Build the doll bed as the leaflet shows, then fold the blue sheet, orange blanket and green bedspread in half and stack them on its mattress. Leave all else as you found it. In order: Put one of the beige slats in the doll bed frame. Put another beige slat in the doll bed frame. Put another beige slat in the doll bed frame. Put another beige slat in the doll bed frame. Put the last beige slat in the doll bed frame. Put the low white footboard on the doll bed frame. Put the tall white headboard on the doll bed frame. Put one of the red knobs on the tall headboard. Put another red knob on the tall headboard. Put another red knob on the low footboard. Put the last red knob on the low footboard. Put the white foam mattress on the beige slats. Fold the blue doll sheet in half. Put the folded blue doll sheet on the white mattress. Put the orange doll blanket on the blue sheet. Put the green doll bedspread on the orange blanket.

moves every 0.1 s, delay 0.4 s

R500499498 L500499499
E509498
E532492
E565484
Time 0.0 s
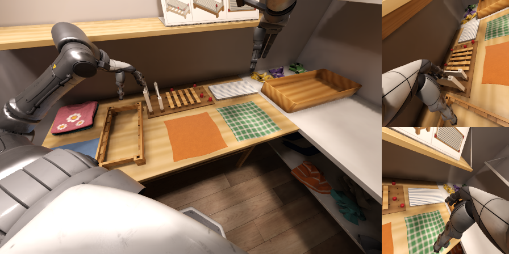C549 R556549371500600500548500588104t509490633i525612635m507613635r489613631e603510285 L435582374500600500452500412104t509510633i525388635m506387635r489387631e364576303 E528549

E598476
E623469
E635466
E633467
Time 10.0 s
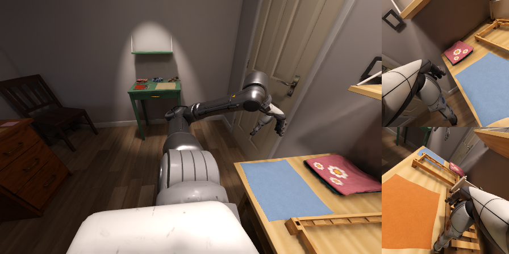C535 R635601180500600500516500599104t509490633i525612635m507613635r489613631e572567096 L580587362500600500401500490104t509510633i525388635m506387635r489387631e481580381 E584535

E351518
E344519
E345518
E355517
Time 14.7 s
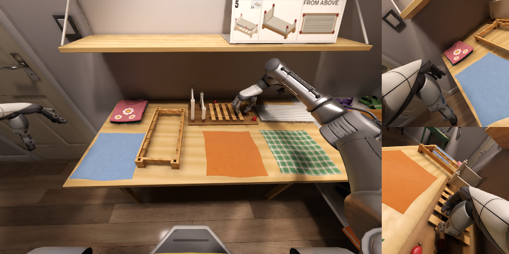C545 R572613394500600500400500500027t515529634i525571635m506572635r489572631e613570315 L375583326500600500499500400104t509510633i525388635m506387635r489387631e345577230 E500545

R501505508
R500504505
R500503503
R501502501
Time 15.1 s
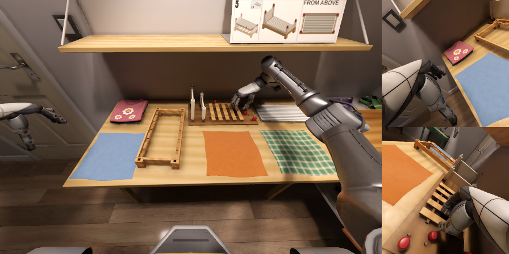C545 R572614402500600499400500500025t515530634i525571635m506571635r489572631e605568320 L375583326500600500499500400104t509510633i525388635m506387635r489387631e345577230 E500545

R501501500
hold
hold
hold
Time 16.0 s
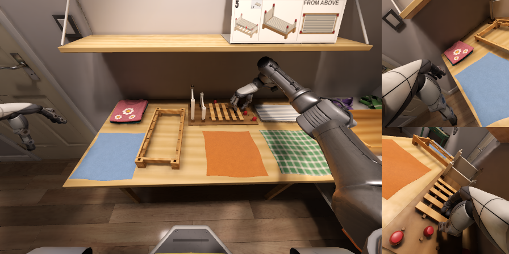C545 R573617405500600500400500500025t515530634i525572635m506571635r489572631e602568322 L375583326500600500499500400104t509510633i525388635m506387635r489387631e345577230 E500545

R501505499
R500504498
R500503498
R501503499m500501500
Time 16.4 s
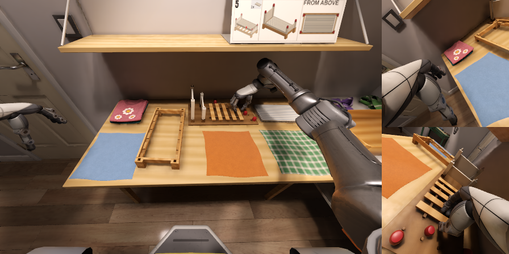C545 R572619405500600500400500500025t515530634i525572635m506571635r489572631e602569322 L375583326500600500499500400104t509510633i525388635m506387635r489387631e345577230 E500545

R501502499m500502501
hold
Rm500503501
hold
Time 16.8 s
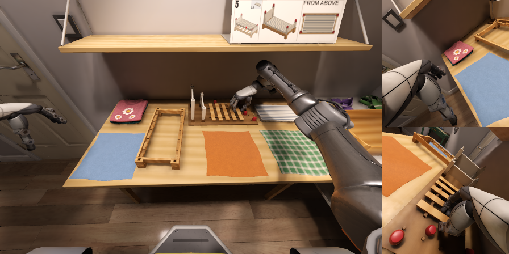C545 R572620405500600500400500500024t515530634i525572635m506569634r489572631e601570322 L375583326500600500499500400104t509510633i525388635m506387635r489387631e345577230 E500545

Rm501503501
Rt500502500i500496500m500497500r500497500
Rt501504500i500495500m500495500r500495500
Ri500495500m500494500r500495500
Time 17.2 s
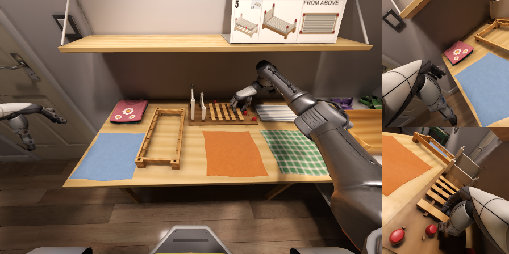C545 R572620405500600500400500500025t515530634i525572635m506571635r489572631e601570322 L375583326500600500499500400104t509510633i525388635m506387635r489387631e345577230 E500545

Rt500501500i500494500m500495500r500495500
Rt500502499i500497499m500499499r500494500
Rt501509497i499495498m500498498
Rt502517495i499493497m500498498r500498499
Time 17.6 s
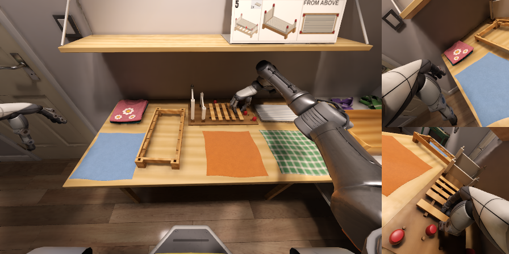C545 R572620405500600500400500500020t516532634i525568636m506568636r489568631e601570322 L375583326500600500499500400104t509510633i525388635m506387635r489387631e345577230 E500545

Rt502519495m500496499r500497499
Rt501517495i499492497
Rt501516495r500498499
Rt501516495m500496498r500497499
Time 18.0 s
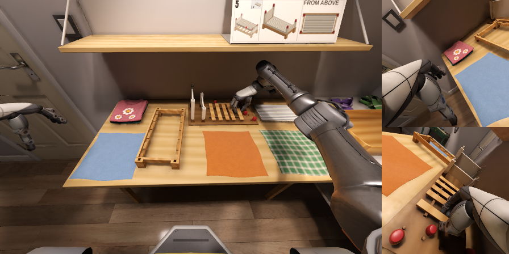C545 R572621405500600500400500500018t516532634i525566635m507566635r489565632e601570322 L375583326500600500499500400104t509510633i525388635m506387635r489387631e345577230 E500545

Rt501516495i499491497
Rt501516495
Rt501516495
Rt501516496
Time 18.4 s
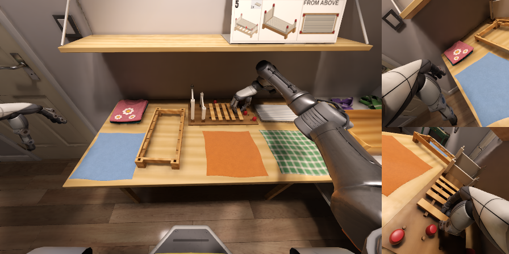C545 R572620405500600500400500500017t516533634i525567635m507566635r489565631e601570322 L375583326500600500499500400104t509510633i525388635m506387635r489387631e345577230 E500545

R500498498t501516496
R500496498t501516496
R501493498t501516495
R501490497t501516495
R500488492t501516495e508496497
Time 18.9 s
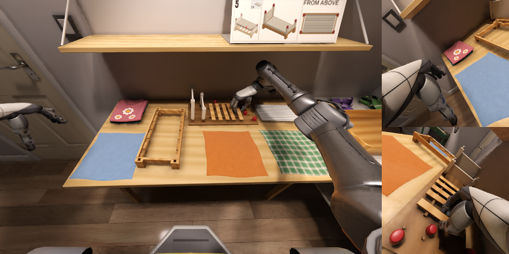C545 R572620405500600500400500500017t516533634i525567635m507566635r489565632e602570322 L375583326500600500499500400104t509510633i525388635m506387635r489387631e345577230 E500545

R500489484t501516495e518500490
R500490476t501516495e526503483
R499491469t501516495
R498492465t501516495
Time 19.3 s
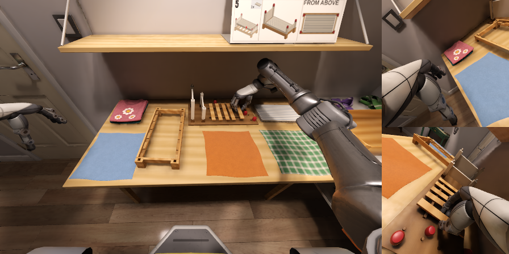C545 R572617403500600500400500500017t516533634i525567635m507566635r489565632e604569321 L375583326500600500499500400104t509510633i525388635m506387635r489387631e345577230 E500545

R496493464500501501500t501516495
R492493467499504501500t501516495
R486494472499508501500t501516495
R480495477500512501500t501516495
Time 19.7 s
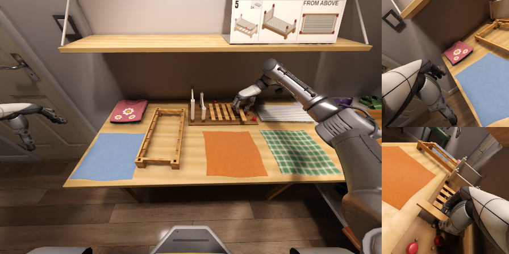C545 R571613391501600501400501500017t516533634i525567635m507566635r489565632e618571311 L375583326500600500499500400104t509510633i525388635m506387635r489387631e345577230 E500545

R476495481500514501500t501516495
R474496483499515501500t501516495e508498492
R473496484499516501500t501516495e506498494
R473495484500516501500t501516495e504502495
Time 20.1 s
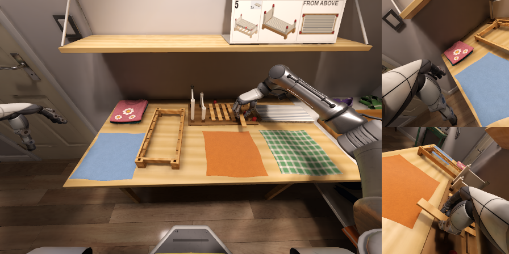C545 R565611379501600501401501512017t516533634i525567635m507566635r489565632e627572301 L375583326500600500499500400104t509510633i525388635m506387635r489387631e345577230 E500545

R473496484501515501500t501516495
R473496484500516501500t501516495
R473496484500516501500t501516495i499492498
R473496484500516500500t501516495r500496498
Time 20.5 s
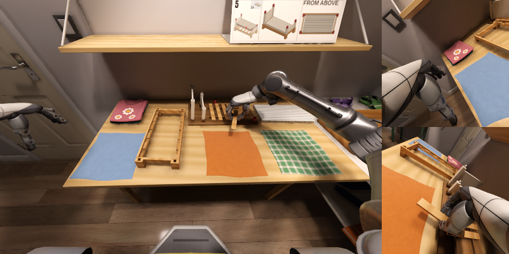C545 R553609372500600500406501535017t516533634i525567635m507566635r489565632e630572298 L375583326500600500499500400104t509510633i525388635m506387635r489387631e345577230 E500545

R473496485500516500500t501516495
R471496486500516501500t501516495
R468497488500516501500t501516495r500498499
R465498491500516500500t501516495
